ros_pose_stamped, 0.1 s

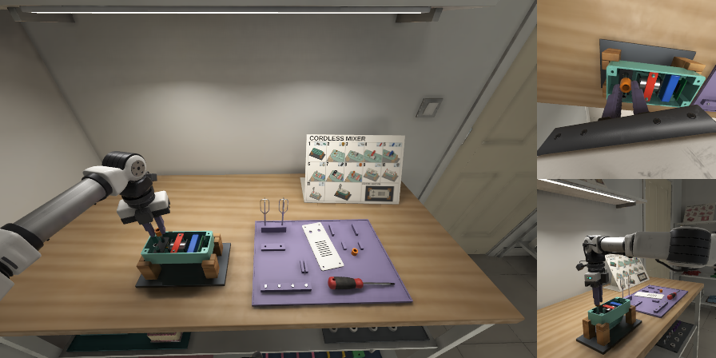R 709 203 160, 0 0 -100, 13 -99 0, 18. Base. Camera 255 -21 637, 78 -19 -60, -24 -97 0
pose: {position: {x: 0.7091, y: 0.2032, z: 0.1596}, orientation: {x: -0.998, y: -0.063, z: 0.002, w: 0.000}}
gripper: {position: 0.0175}
base: {forward: 0.0000, left: 0.0000, turn_left: 0.000}

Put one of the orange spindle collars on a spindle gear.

pose: {position: {x: 0.7091, y: 0.2032, z: 0.1566}, orientation: {x: -0.998, y: -0.063, z: 0.002, w: 0.000}}
gripper: {position: 0.0000}
